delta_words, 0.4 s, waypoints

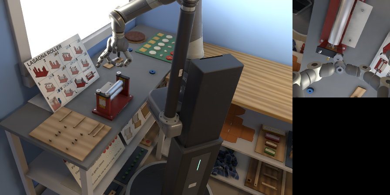R -97 802 1297, -1 100 0, -99 -1 16, 19, tips 0 -25 158, 30 101 174, 0 18 160, -30 111 168. Base. Camera 1870, 5 62 79, 100 -8 0

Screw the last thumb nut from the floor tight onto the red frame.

R right 6 down 39 away 6 tipaway 0 close 15t500503499i500500500m500495498r500501499 B500500500
